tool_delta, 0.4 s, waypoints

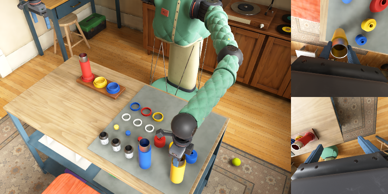R -622 752 1375, 0 100 0, -80 0 60, 110. L 124 893 542, 0 100 0, 52 0 85, 47. Base. Camera 1080, -1 71 71, 100 1 0

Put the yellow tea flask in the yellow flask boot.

R499500500500500500500 L619568454500500500489 B500500500
